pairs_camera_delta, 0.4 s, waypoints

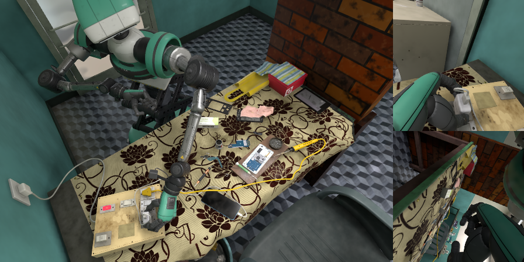R -215 -82 1072, 51 84 -19, 85 -45 28, 20, tips 17 22 107, 17 72 108, 6 44 74, -10 40 66, -21 40 59. L -173 315 849, -69 52 51, -24 -82 52, 32, tips 14 -20 125, 25 -67 126, 11 -68 126, -10 -43 56, -22 -41 51. Camera 937, -7 -58 -81

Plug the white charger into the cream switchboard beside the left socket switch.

R: position x=+0 y=+1 z=+0 rotation rx=+0.1 ry=+0.0 rz=+0.4 grip=-1 thumb thumb_x=+0 thumb_y=+1 thumb_z=+0 index index_x=+0 index_y=+0 index_z=+0 middle middle_x=+0 middle_y=+0 middle_z=-1 ring ring_x=+0 ring_y=+0 ring_z=+0 little little_x=+0 little_y=+0 little_z=+0 | L: position x=+2 y=+10 z=+14 rotation rx=+0.4 ry=+0.0 rz=+0.0 grip=-15 thumb thumb_x=+6 thumb_y=-47 thumb_z=-19 index index_x=-5 index_y=+24 index_z=-9 middle middle_x=-5 middle_y=+25 middle_z=-11 ring ring_x=+0 ring_y=+0 ring_z=+0 little little_x=+0 little_y=+0 little_z=+1
